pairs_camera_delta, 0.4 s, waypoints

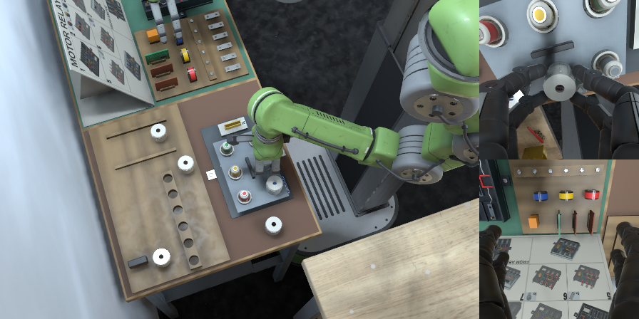R -185 -354 1276, -1 37 93, 33 88 -35, 126, tips 18 -74 147, 18 74 147, -18 74 147, -18 -74 147. L 61 -3 1284, -1 37 93, -5 -93 37, 27, tips 19 21 145, 18 -22 146, -18 -21 145, -18 21 145. Base. Camera 1261, 1 -37 -93

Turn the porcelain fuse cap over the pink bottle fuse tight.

R: position x=+0 y=+0 z=+0 | L: position x=+1 y=-1 z=-1 rotation rx=+0.4 ry=-19.5 rz=-48.6 grip=+3 thumb thumb_x=+0 thumb_y=+2 thumb_z=+1 index index_x=+0 index_y=-1 index_z=+0 middle middle_x=+0 middle_y=-2 middle_z=+0 ring ring_x=+0 ring_y=+1 ring_z=+1
